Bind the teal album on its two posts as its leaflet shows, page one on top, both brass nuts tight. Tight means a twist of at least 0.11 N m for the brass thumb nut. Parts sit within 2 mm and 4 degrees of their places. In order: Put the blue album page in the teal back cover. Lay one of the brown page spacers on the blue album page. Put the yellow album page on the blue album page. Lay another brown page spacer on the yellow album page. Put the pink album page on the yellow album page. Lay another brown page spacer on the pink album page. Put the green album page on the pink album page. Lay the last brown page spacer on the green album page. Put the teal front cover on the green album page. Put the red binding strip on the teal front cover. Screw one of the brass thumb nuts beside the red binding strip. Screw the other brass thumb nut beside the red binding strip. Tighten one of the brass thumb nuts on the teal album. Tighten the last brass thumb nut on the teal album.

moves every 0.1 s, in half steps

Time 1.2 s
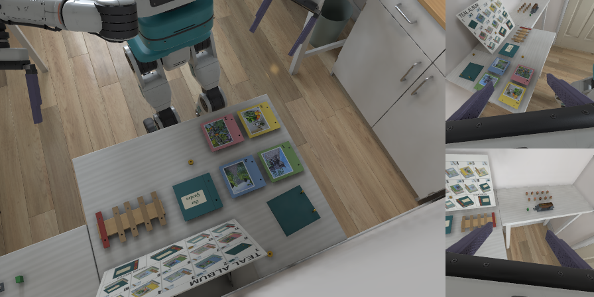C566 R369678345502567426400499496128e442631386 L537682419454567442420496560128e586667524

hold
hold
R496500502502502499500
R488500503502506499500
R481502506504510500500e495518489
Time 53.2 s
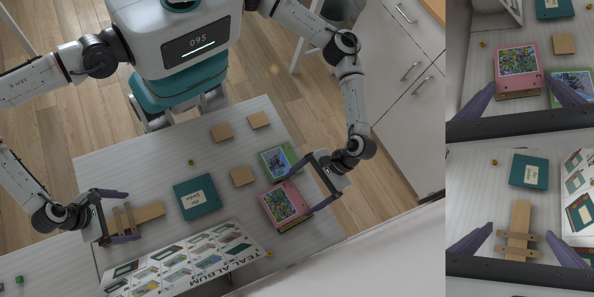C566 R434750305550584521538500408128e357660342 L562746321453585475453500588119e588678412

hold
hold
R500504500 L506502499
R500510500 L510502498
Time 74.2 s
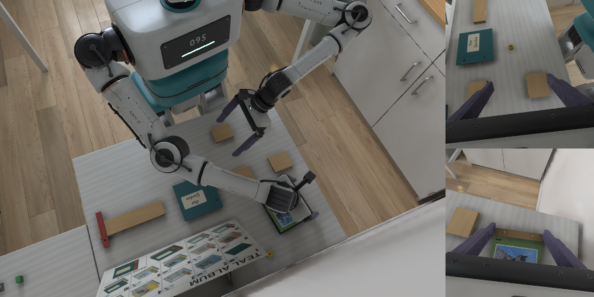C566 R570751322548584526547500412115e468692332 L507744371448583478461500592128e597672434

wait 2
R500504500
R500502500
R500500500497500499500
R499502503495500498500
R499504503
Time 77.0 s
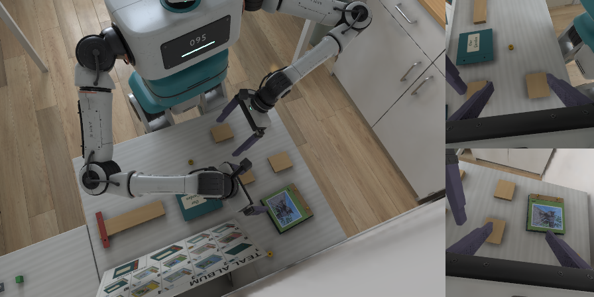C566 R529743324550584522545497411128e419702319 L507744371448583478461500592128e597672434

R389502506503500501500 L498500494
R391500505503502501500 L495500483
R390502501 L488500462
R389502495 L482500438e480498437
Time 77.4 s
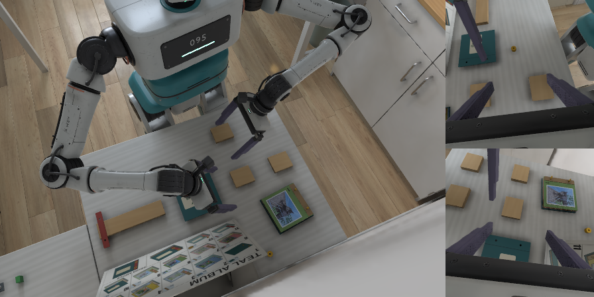C566 R505743326550584522543497410128e394699323 L506744368448583478461500592128e596673429

R391502490503500501500 L476500419
R392500485503502501500 L473500405
R394500480 L470500400
R394500476501502502500 L470500400
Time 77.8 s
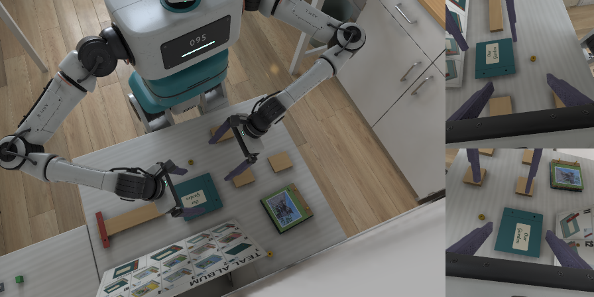C566 R478743322550584522542498409128e372687331 L500744347448583479462499592128e588674412

R396502470 L472504403
R396502466 L474514413
R398500459503502501500 L481522434
R401500455 L491526465
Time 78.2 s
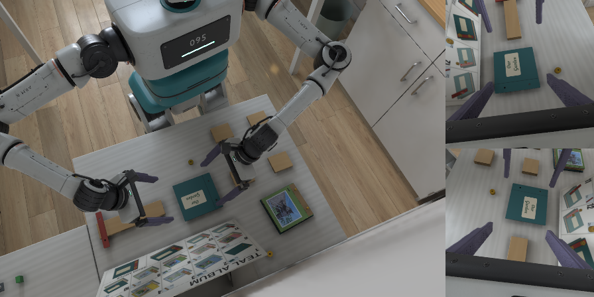C566 R455743315550584522541499409128e359668339 L494746328448583479462499592128e577677398

R402500455 L498520486
R401502455501502502500
R401502455
R401502455500502500500
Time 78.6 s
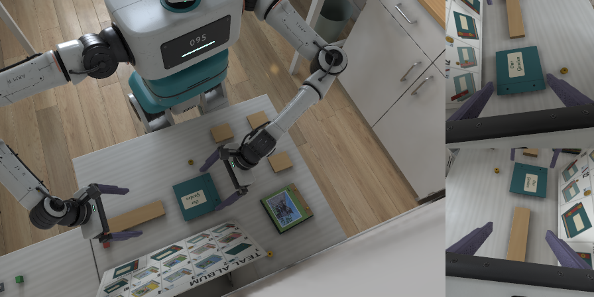C566 R436743306550584521540500408128e356655344 L494749327448583478461500592128e576679398

R406508458
R415518460501502502500
R437526470
R465528484
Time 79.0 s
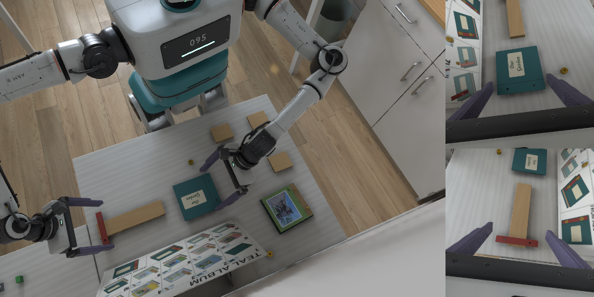C566 R415746296551584521538500408128e356655344 L494749327448583478461500592128e576679398

R485522496
hold
hold
hold
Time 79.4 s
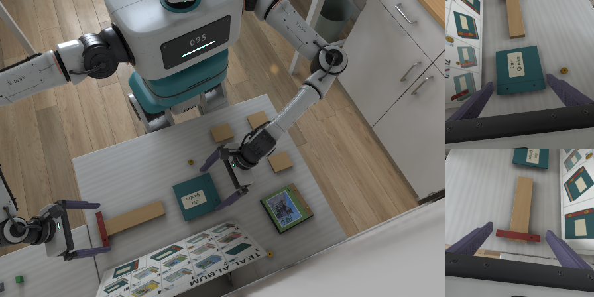C566 R413749296550584521538500408128e356657343 L494749327448583478461500592128e576679398

L501506502497500497500
L499510503492500497500
L499514503492500497500
L499516503495500498500
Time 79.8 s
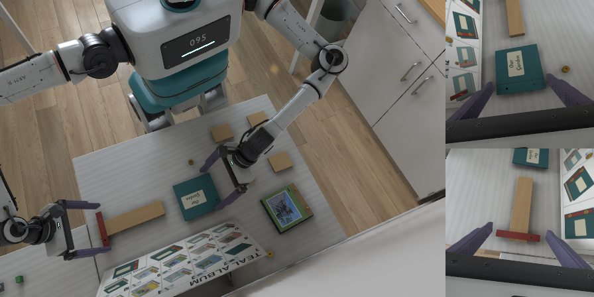C566 R413749296550584521538500408128e356656343 L493751327450583475461505592128e577679398

L502514499
L503508497
L502506495505500502500
L501508497510500504500e489504489
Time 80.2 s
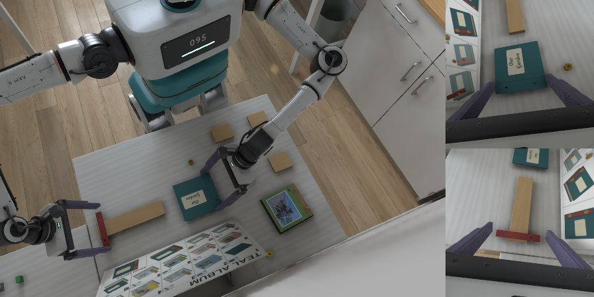C566 R413749296550584521538500408128e356656343 L494753327450583475461504592128e576680398

L498508501508500503500e492500492
L498506501
L500504500
hold
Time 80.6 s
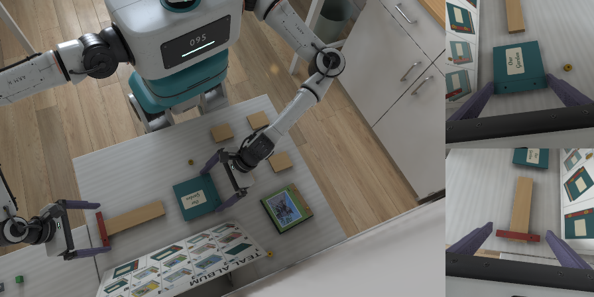C566 R413749296550584521538500408128e356656343 L494755327449583478461500592128e575681397

hold
L500500500500500500488
hold
hold
hold
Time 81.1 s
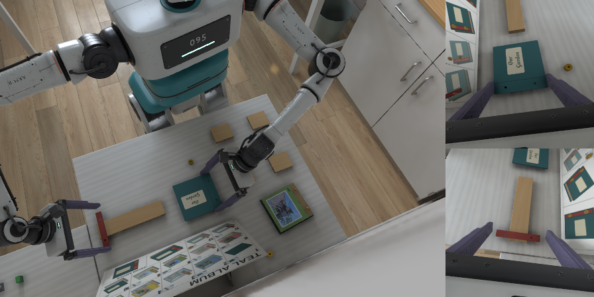C566 R413749296550584521538500408128e356656343 L494755327449583478461500592125e575681397

hold
hold
L500492500
L500482500
L510466504
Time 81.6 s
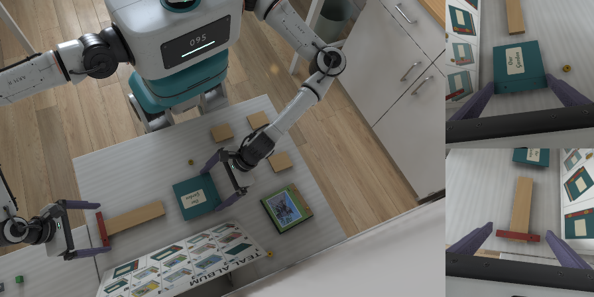C566 R413749296550584521538500408128e356656343 L494752327449583478461500592125e576680397

L525450513
L548452525501498502500
L573472534501496502500
L591490531500496500500
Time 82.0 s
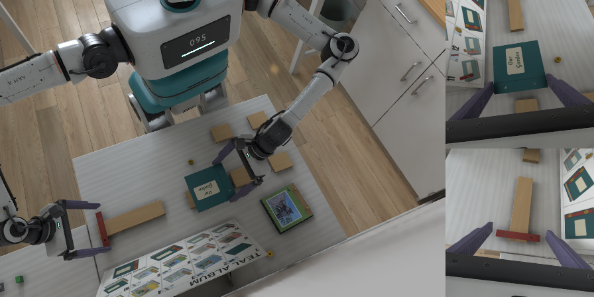C566 R413749296550584521538500408128e356656343 L507744332449583477459501591125e584675406

L600498520500496500500
L602500504502496499500
L602502489502496499500
L600502479500496500500
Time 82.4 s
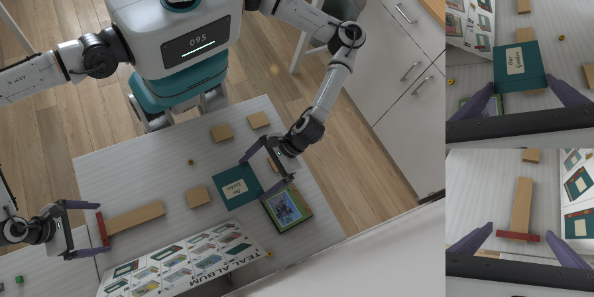C566 R413749296550584521538500408128e356656343 L529744332450583476457500590125e591675417

L600502470500496500500
L597500463500496500500
L595500457500496500500
L589502458499496498500
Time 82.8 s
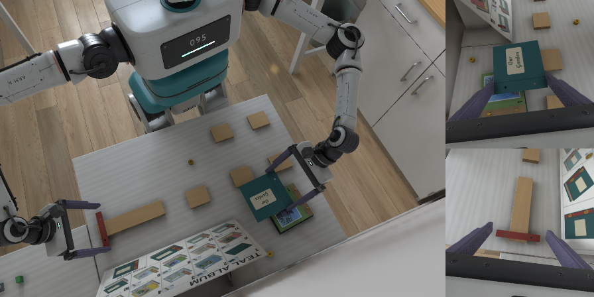C566 R413749296550584521538500408128e356656343 L550744324449582475454499589125e590677416

L581504461499496498500
L561508470499496498500
L535514481
L518512490
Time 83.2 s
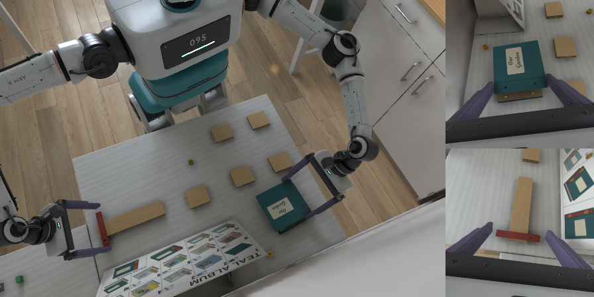C566 R413749296550584521538500408128e356656343 L561746319450583474453500588125e587678411

hold
L502502499
hold
hold
hold
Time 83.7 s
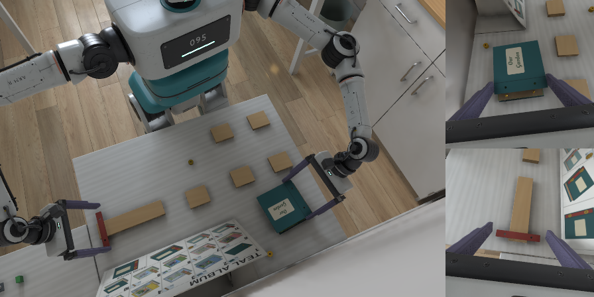C566 R413749296550584521538500408128e356656343 L562747319451583473453500588125e586678410

R500506500 L508504503
R500512500 L517508504
R498516501 L521508504
R498516501 L518508506
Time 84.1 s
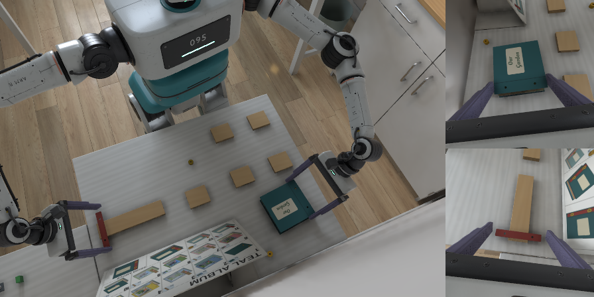C566 R413751296550584521538500408128e356658343 L565748319451583473453500588125e586679410

R500514500 L510510504
R500510500 L504510500
R500506500 L500510500
L500512500
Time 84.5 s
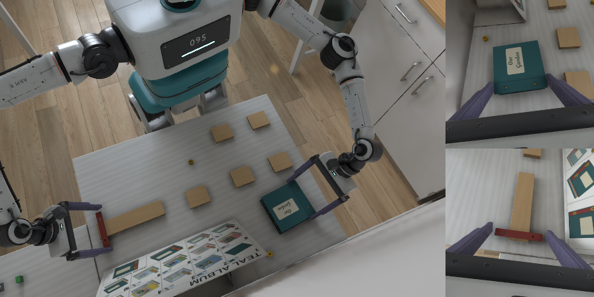C566 R413754296550584521538500408128e357659342 L566750320451583473453500588125e586680410

L500516500
L500516500
L500510500
R500500500
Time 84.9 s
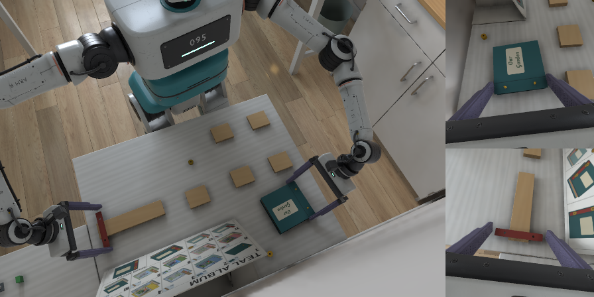C566 R413754296550584521538500408128e357659342 L567752320450583473453500588125e585681410

hold
hold
L500502500
hold
L499502498499500498500
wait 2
L499504498
hold
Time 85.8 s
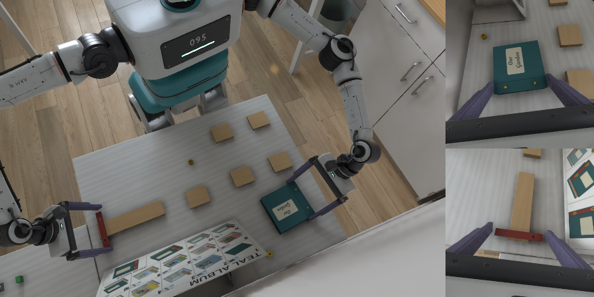C566 R413754296550584521538500408128e357659342 L567752320451583474453500588125e585681410

hold
L499502498
hold
L498500496
L497500499
L497500499
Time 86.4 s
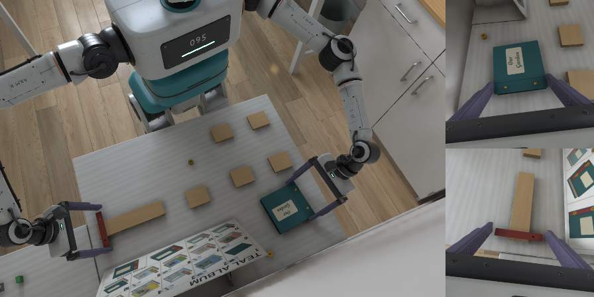C566 R413754296550584521538500408128e357659342 L566753319451583473453501588125e585681410

L500502500
hold
hold
hold
R500500500500500500478 L500500500500500500510
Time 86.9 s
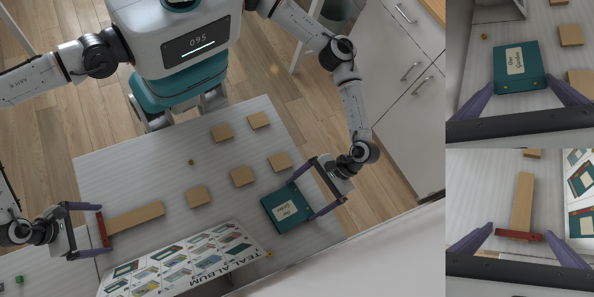C566 R413754296550584521538500408128e357659342 L566753319451583473453501588125e585681410

hold
hold
hold
hold
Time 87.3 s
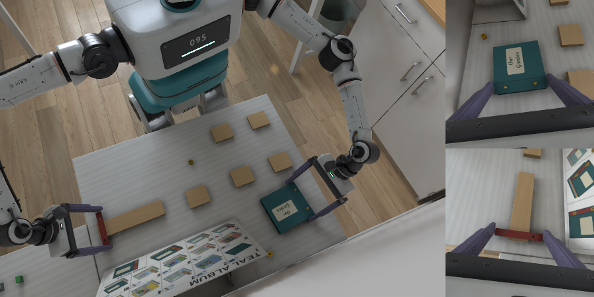C566 R413754296550584521538500408115e357659342 L566753319451583473453501588128e585681410

hold
R500494500 L500494500
R500482500 L500480500
R514466507 L509466496500492500500
R537456521500498500500 L523458488499482503500e514476513
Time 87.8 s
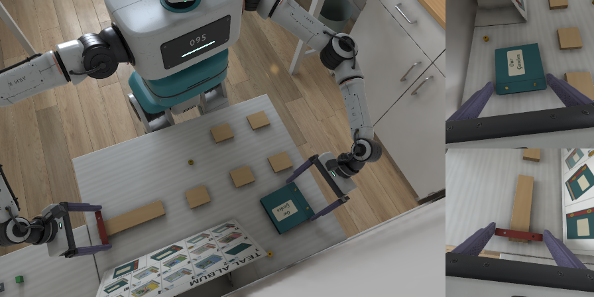C566 R414750297550584521538500408115e356656343 L567749319452583472451501587128e586680411

R562460532 L535460481497472503460e517476519
R580476544500498500500 L540472476497466503460
R591492550 L544484475496464502460
R596498551501498497500 L545490474494464502500
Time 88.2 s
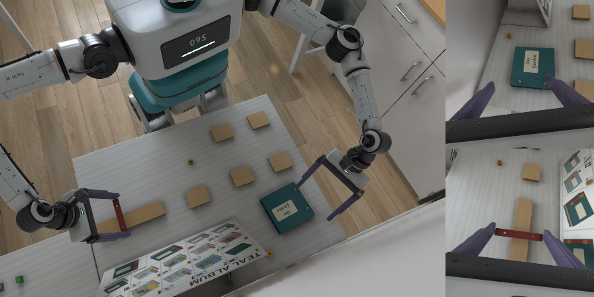C566 R428744304549584521539500408115e356654344 L574743315457582461434501575122e590676414

R596500551 L548494475495462504460
R594500551500498500500 L548496475497462503460
R595500549500498500500 L548498475496464502465
R597498543499498498500 L548500475494464502500
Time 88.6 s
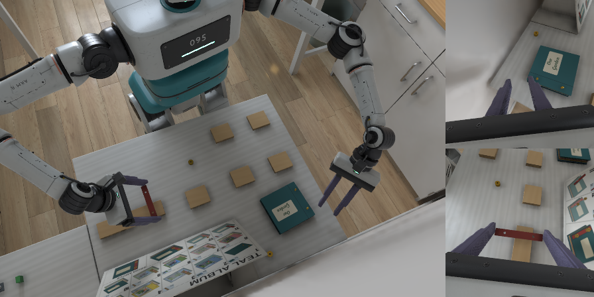C566 R451744317549584522541500409115e358665340 L586741309470579447414501551036e591676417

R598500541499498498500 L546506476494464502500
R600500536500498500500 L543510479496466502500
R602500530e570594459 L532514484498474501500
R604500525500498500500 L519516490498484501500
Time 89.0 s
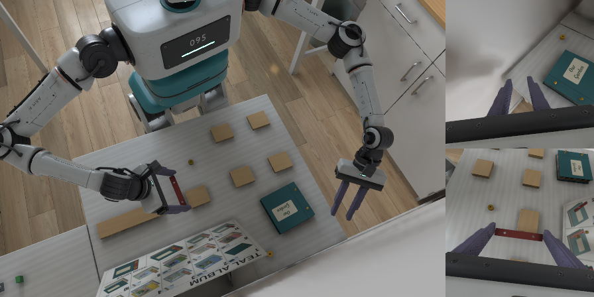C566 R473744325549584523543500409115e369686333 L595743304482577439404500528036e591676417

R606500518 L511516495498492501500
R607500511
R606500505499498498500
R606500498
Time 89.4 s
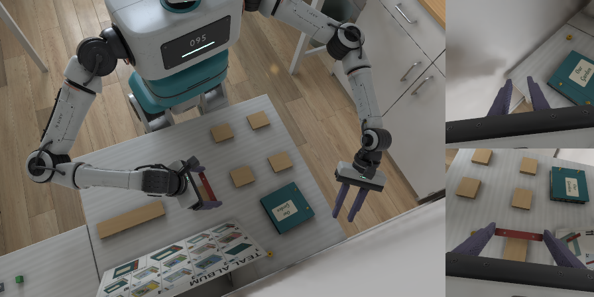C566 R497744327548584524544500410115e391700325 L596745304484577438403500525036e591677417

R605500492
R606500489500500500500
R606498488
R605498486499498498500
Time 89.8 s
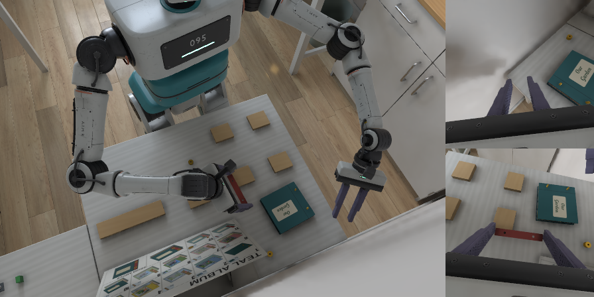C566 R518744326548584525545501411115e416704321 L596745304484577438403500525036e591677417

R605500486
R607500485
R607500485497500499500
R607500485497498499500
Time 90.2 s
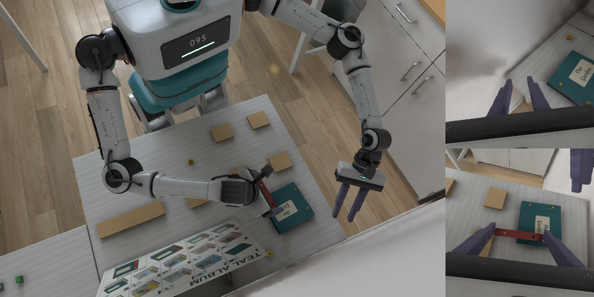C566 R544744323547584526546501411115e440701321 L596745304484577438403500525036e591677417

R600502485
R594502486
R573508488
R544514490
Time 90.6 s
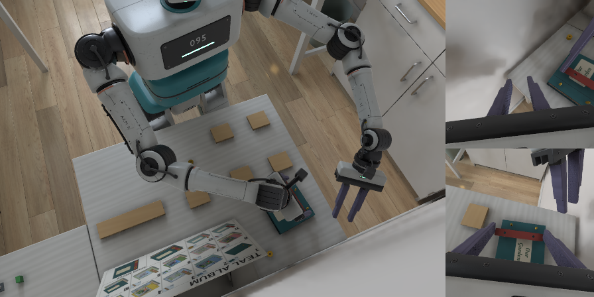C566 R562744321547584526548501412115e461693327 L596745304484577438403500525036e591677417

R518514492
R505508496499500498500
hold
hold
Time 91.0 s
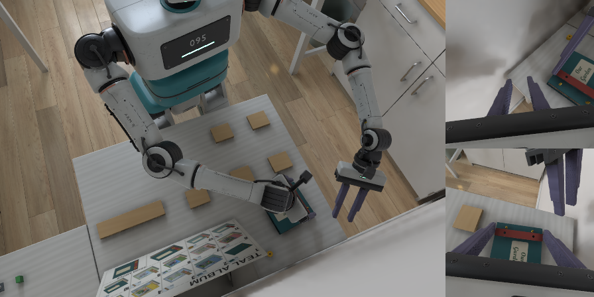C566 R566747320548584526547500412115e463693329 L596745304484577438403500525036e591677417

hold
R506502504
R514504507
R517504508
R517504508
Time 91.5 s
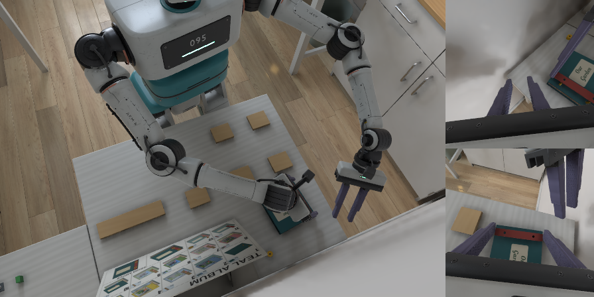C566 R568747321548584526547500412115e466692330 L596745304484577438403500525036e591677417

R510506504
R504508500
R500508500
R500508500
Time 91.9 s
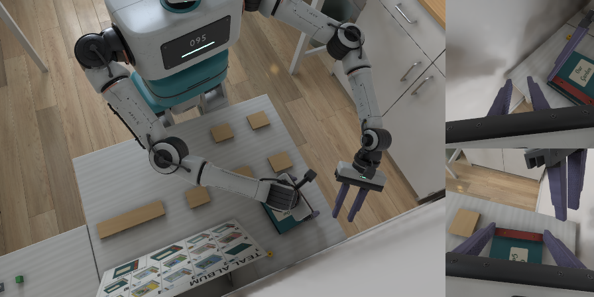C566 R570749322548584526547500412115e467692331 L596745304484577438403500525036e591677417

R500510500
R500512500
R500508500
hold
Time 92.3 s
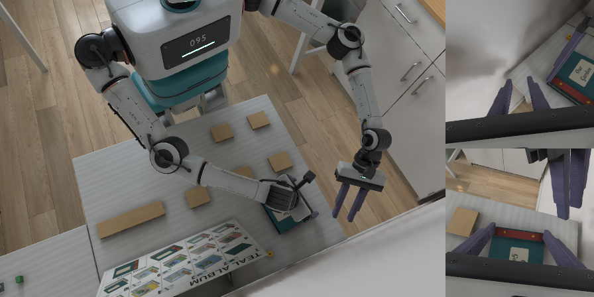C566 R570751321548584526547500412115e468693332 L596745304484577438403500525036e591677417

hold
R500500500500500500510
R500500500500500500508
hold
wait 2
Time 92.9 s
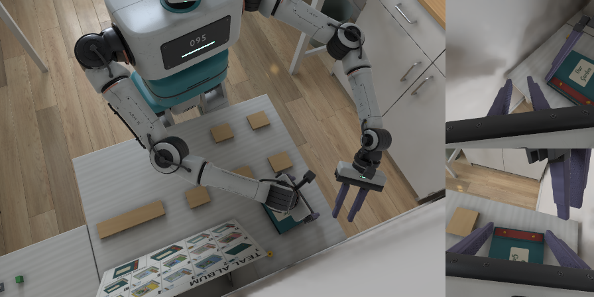C566 R570751322548584526547500412123e468693332 L596745304484577438403500525036e591677417

hold
R500498500
R500488500
R494476501 L500498500
R472466510 L497490499
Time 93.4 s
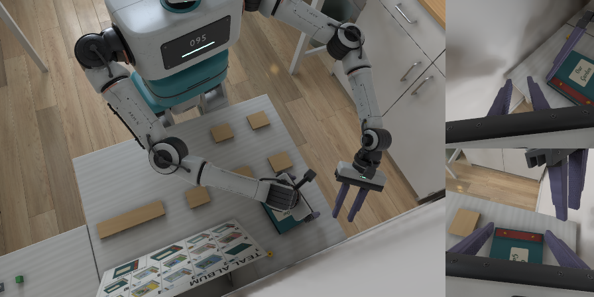C566 R570749322548584526547500412123e467692331 L596745304484577438403500525036e591677417

R448464520502496499460 L491484495
R420478527502494499460 L466488482
R406490534502492499460e406542473 L439494469
R399500539503492501460 L420498460
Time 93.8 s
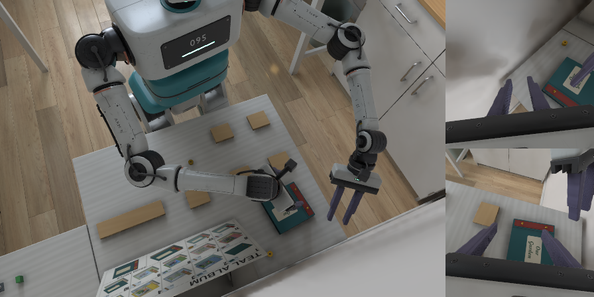C566 R554743327548584527550499413095e449699323 L589743300484577438403500525036e590675415

R401500538503492501460 L412500457
R401502538503490501460 L409500456
R398502537503490501460 L409500456e469484452
R398502537503492501479 L409502456
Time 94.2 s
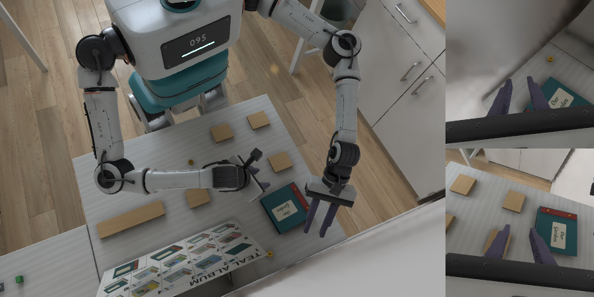C566 R535743334546583530554499416047e428704321 L572743292484577438403500525036e584673405

R401502538503492501500 L409500454
R401502538503492501500 L409504456
R400502536502492499500 L414506456500500500500
R400502536502490499500 L423518461
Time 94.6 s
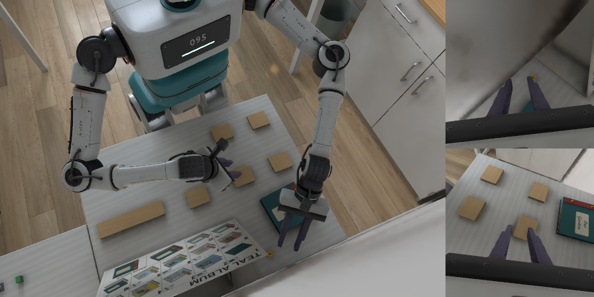C566 R510743343545583532559499419036e407705322 L550744280484577438403500525036e574672393

R399502539501490502500 L436530468
R401502538501492502500 L462530482
R403508537503492501500 L484524494
R414520532503492501500 L497514499
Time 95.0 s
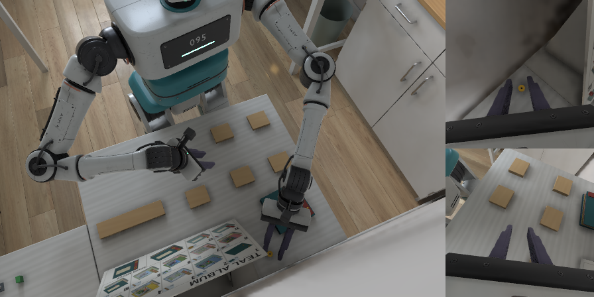C566 R489744351543583535564499423036e385699327 L540750276484577438403500525036e566676388

R429530526503494501500
R457530516502496499500
R481526506500498500500
R494516501 L500500500
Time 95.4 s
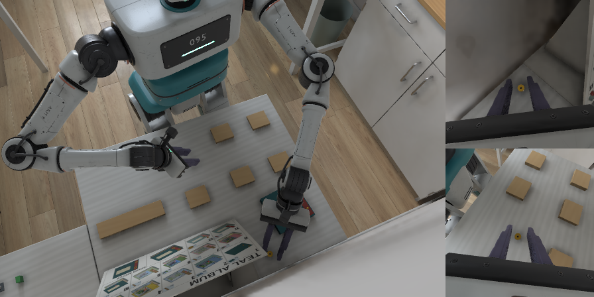C566 R478750355542583537566500425036e375694332 L540750276484577438403500525036e566676388

hold
hold
hold
L499508498
L499514498
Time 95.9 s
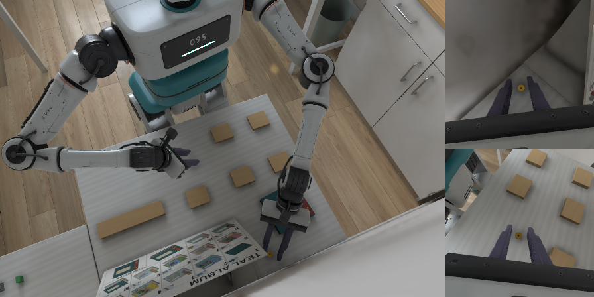C566 R478751355542583537566500425036e375694332 L540751276484577438403500525036e565677388

L498518501
L500518500
L500518500
L500514500
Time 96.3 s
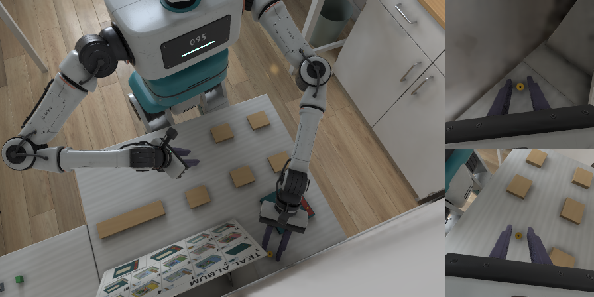C566 R478751355542583537566500425036e375694332 L540755276484577438403500525036e564679388

L502508499
hold
hold
L498500501500500500474
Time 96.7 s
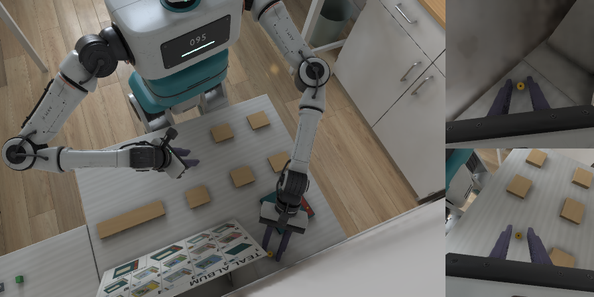C566 R478751355542583537566500425036e375694332 L540756276484577438403500525036e563680388

hold
hold
hold
hold
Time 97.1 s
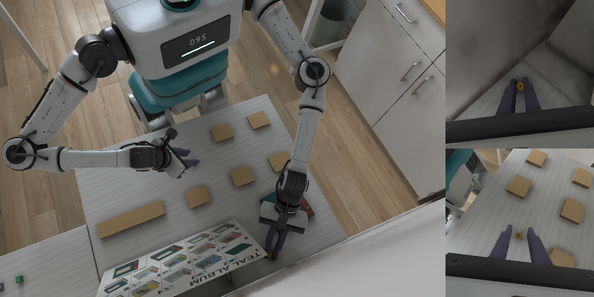C566 R478751355542583537566500425036e375694332 L540756276484577438403500525016e564680388

hold
L500498500500500500493
L500486500
L503472501
L516452513500492500500
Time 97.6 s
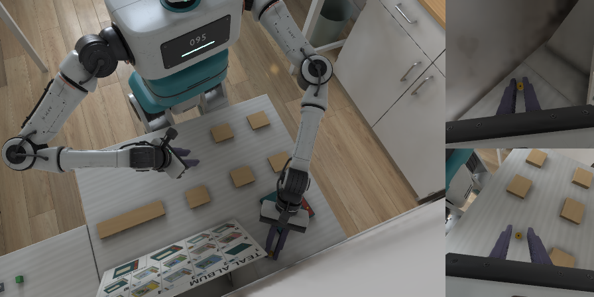C566 R478751355542583537566500425036e375694332 L540752276484577438403500524016e565678388

L531440526500484500500
R501500502 L547454543500476500500
L561478557503468501500e548444536
Re501506502 L570494562503462501500e545460539
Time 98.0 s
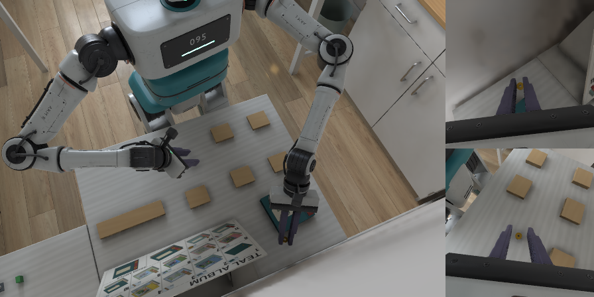C566 R478751355542583537566500425036e375694332 L552743286498577436400500504016e575665394

L571498563500462500500
L569502564500462500500
L568500562501462502500
L564502558501464502500
